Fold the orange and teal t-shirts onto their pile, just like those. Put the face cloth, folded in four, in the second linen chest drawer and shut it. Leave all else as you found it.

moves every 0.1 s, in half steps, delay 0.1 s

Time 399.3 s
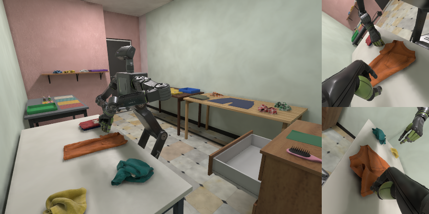C515 R388634556486598487537493407000t513548623i521547625m503548626r488547622l472549609e342589649 L412603488483598487560500420013t515473624i515433625m507457574r490460566l479461559e505539479

R514464482523496511500t502495502i499503501m501502499r500504500l500504500
R518472477524496512500
R524478465526494516500t502497501i499501500m500500499l500503500
R530482456527494517500t502507497i500494498m500497498
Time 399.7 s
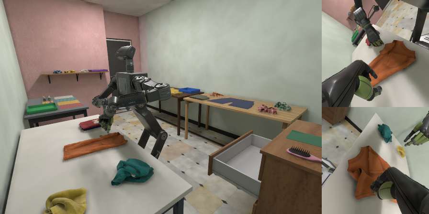C515 R391627552477597504540513409000t513546624i521551626m504551626r488550622l472553609e341590631 L412603488483598487560500420013t515473624i515433625m507457574r490460566l479461559e505539479

R535484450527494517500t502509496i500493497
R535488447527494517500t502505497i500495498m500498499
R532498452525494517500t501499500i499499500m500499500
R530506456523494518500t501498500i499500500m499500500e546476407
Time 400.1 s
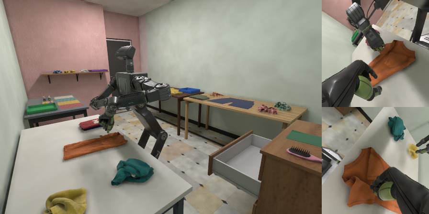C515 R397624541464591522541536416000t513547622i523550626m503551626r488551622l472553609e348588603 L412603488483598487560500420013t515473624i515433625m507457574r490460566l479461559e505539479

R529518462522494516500t501499500i500499500e544470418
R526526464519496516500e548476430
R522534466517496517500
R520538470516496515500m501500500
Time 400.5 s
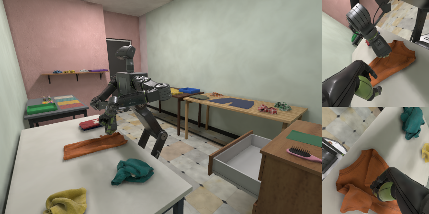C515 R403629533452581535538555425000t513545622i523551626m502551626r488551622l472553609e358582585 L412603488483598487560500420013t515473624i515433625m507457574r490460566l479461559e505538478

R518536474514496512500t501499500
R516534478511496512500
R511520487
R503506498501498502500t500501500
